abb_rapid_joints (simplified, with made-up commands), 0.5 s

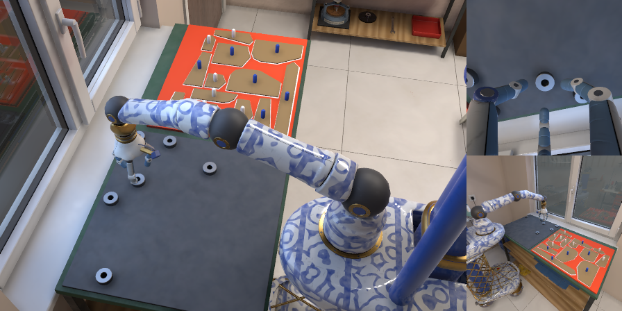R joints 11 71 -6 40 6 71 -60, 687 -141 74, -1 0 -100, 71 70 -1, 61, tips 0 -38 146, 34 19 146, -33 19 146. Torso joints 520. Base. Camera 238 661 1233, 12 -61 -78, -98 -19 0
MoveAbsJ [10.6,70.5,-6.4,39.9,6.5,70.5,-59.6], v10, fine, tool0;
g_MoveTo 60.7;
Set_thumb [0.0,-38.1,146.0];
Set_index [33.5,19.3,146.3];
Set_middle [-33.1,19.3,146.2];
Set_torso [520.1];
Set_base [0.0,0.0,0.0];

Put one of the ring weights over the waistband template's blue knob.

MoveAbsJ [10.7,73.3,-6.0,39.6,6.5,67.8,-59.7], v50, fine, tool0;
g_MoveTo 52.0;
Set_thumb [0.0,-34.0,146.0];
Set_index [29.5,17.3,146.3];
Set_middle [-29.1,17.3,146.2];
